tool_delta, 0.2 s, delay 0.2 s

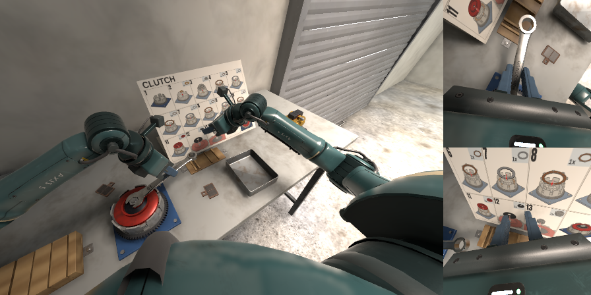R -48 360 475, -65 65 40, 52 -1 86, 30. L -150 371 289, 26 91 31, 77 0 -63, 19. Base. Head -19 44. Camera 464, 0 69 72, 100 0 0

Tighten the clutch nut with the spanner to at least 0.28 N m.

R500500500 L496534498486499528481 B500500500 E500500
